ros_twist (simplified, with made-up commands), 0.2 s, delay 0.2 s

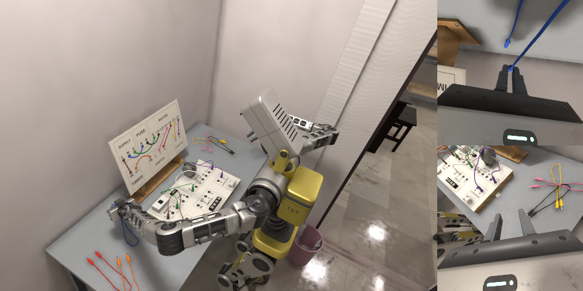R 308 -400 1017, 49 57 -66, 76 -65 0, 36. L 628 343 925, 76 -20 -62, 26 97 0, 10. Base. Camera -46 828 1960, 31 -71 -63, -86 -49 12

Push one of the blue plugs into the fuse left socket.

right_twist: {linear: {x: 0.000, y: 0.000, z: 0.000}, angular: {x: 0.00, y: 0.00, z: 0.00}}
right_gripper: {position: 0.036}
left_twist: {linear: {x: -0.012, y: 0.005, z: 0.005}, angular: {x: 0.00, y: 0.02, z: 0.04}}
left_gripper: {position: 0.000}
cmd_vel: {linear: {x: -0.002, y: 0.000}, angular: {z: 0.00}}
